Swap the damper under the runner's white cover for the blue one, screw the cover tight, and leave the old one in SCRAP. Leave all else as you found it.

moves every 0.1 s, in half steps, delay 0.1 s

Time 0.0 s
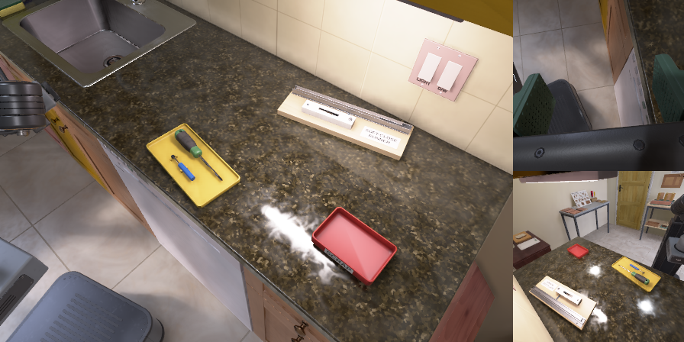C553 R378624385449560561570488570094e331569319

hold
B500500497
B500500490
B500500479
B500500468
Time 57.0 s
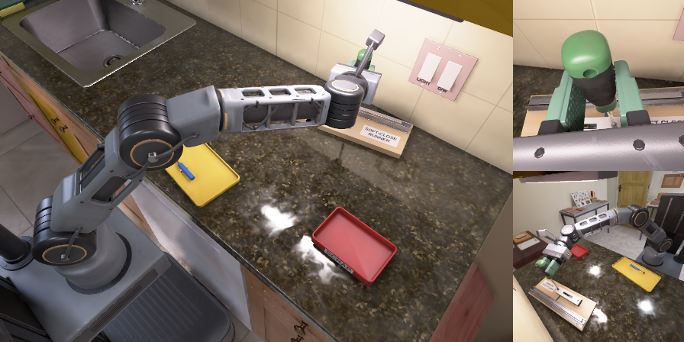C553 R556628413531532589594500467030e460610348

hold
hold
hold
hold
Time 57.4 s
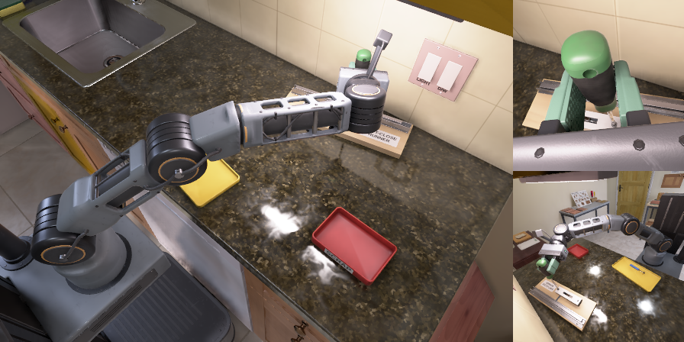C553 R556628413520532593598500479030e463614348

R500498500499506499500
R500492500499518499500
R503488500500540497500
R504488499501560499500
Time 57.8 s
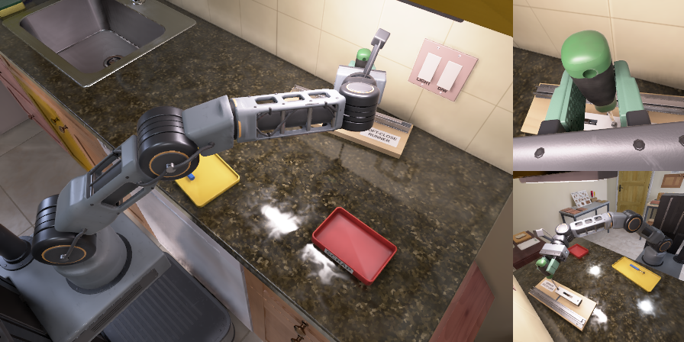C553 R556627413530532590595499468030e460610348

R503492497503578500500
R504496496501592499500
R503500495501596499500
R502500493503596500500
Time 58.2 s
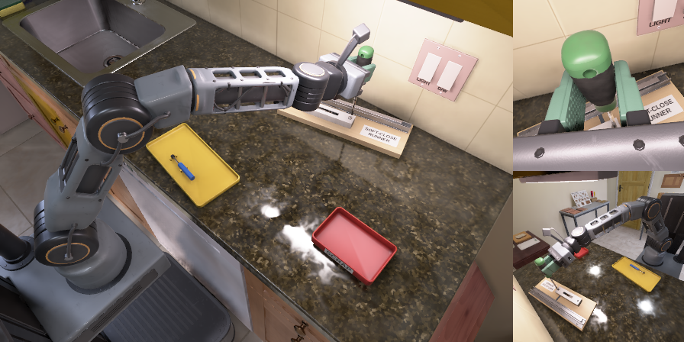C553 R557626412582530549552499415030e441594352

R505502493501598501500
R506498495501596501500
R502502496501586504500
R502502496501576501500
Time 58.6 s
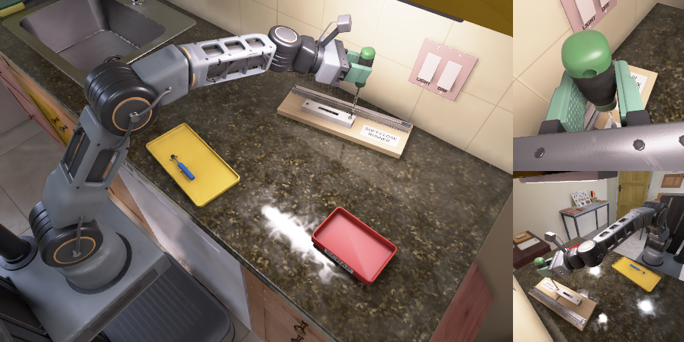C553 R558626411595531492492499400030e441598363

R499504499500556500500
R499508499500534500500
R500508497
R501510501501494499500
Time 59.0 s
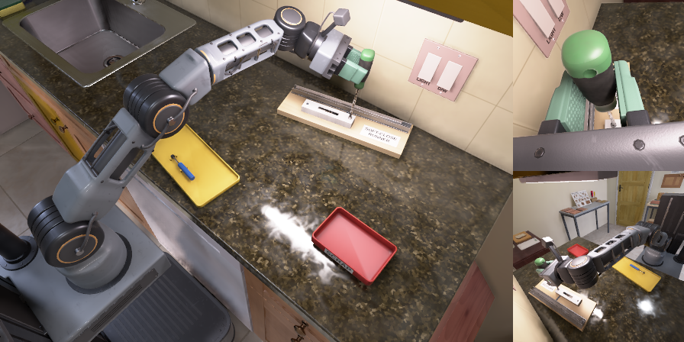C553 R558627410586532459457499410030e450615376

R501510504500472500500
R501506501500452500500
R501506501499440501500
R503506503499432501500
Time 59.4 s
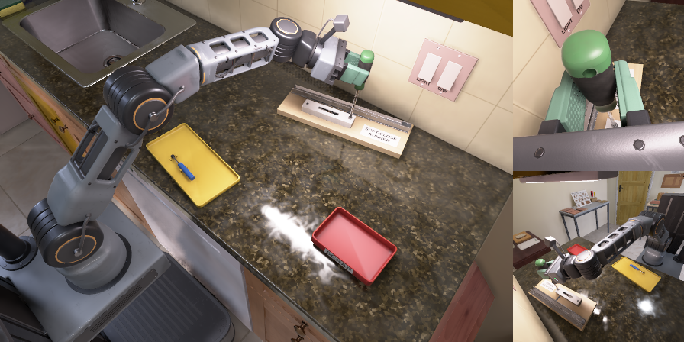C553 R558628410594531483482500402030e445605369

R503506503499428501500
R501506504497428500500
R500508506496430501500
R497508505496430501500
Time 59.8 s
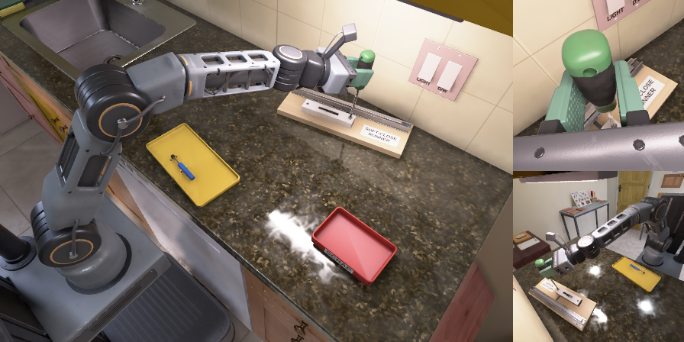C553 R558628412587531539541500409030e441594354

R496508504496428498500
R496508504496428498500
R497506503496430501500
R497506503497432500500
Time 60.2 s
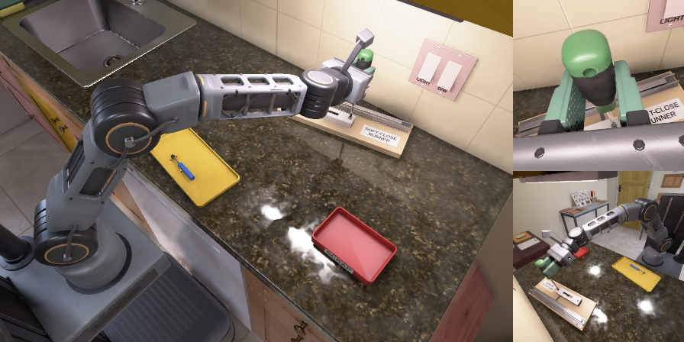C553 R557628413559531574578500437030e446597350

R497506503497436497500
R497504503497446497500
R497498500
R499492499500502497500
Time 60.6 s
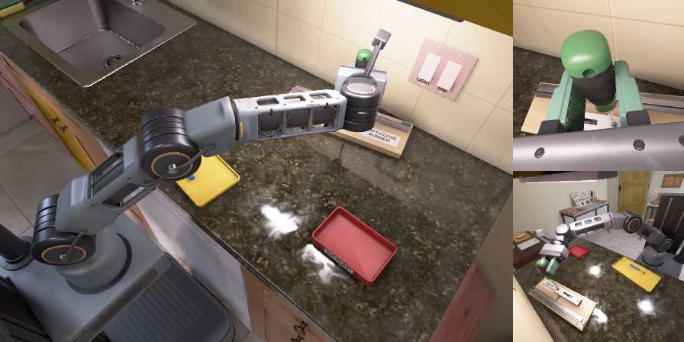C553 R556628413523532592597500475030e461611348

R500488500500532497500
R503488500500556500500
R503492497501576499500
R504496496503588497500
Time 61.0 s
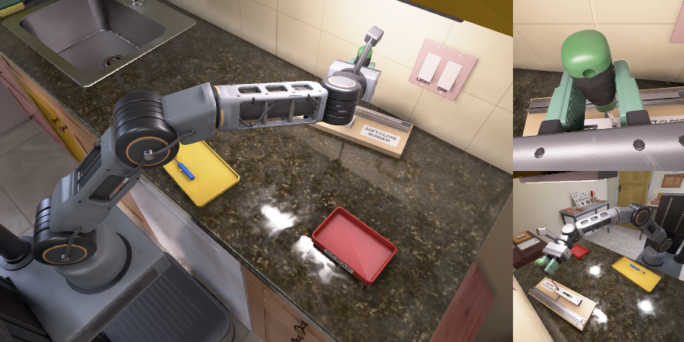C553 R556626413550531581585499448030e453602348

R505498493501594499500
R505500493501598501500
R505500493503598503500
R506500495501598501500
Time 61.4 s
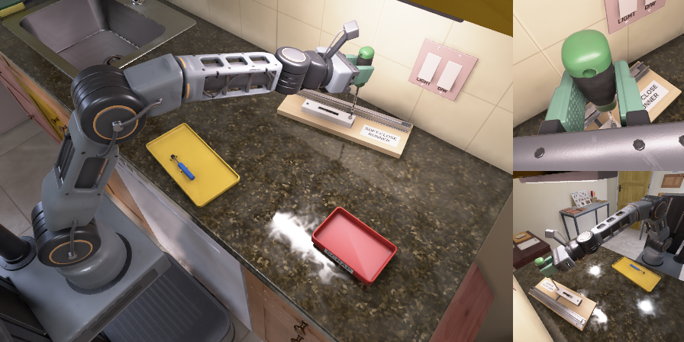C553 R557626411591530529530499405030e440594354

R503502495500590503500
R500500497501578501500
R499502496503560500500
R499508499500538500500
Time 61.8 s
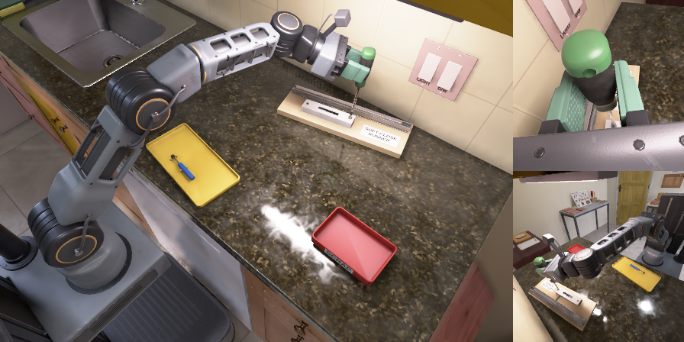C553 R558626410588532466464499407030e448611373

R500508500
R500510500500498500500
R501510501501478499500
R501506501500456500500
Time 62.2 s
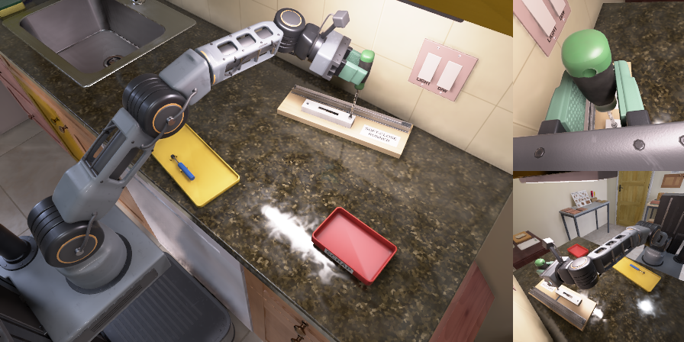C553 R558628410588531463461500408030e450614375

R501506501499440501500
R503506503499434501500
R503506503497430503500
R501506504496428501500
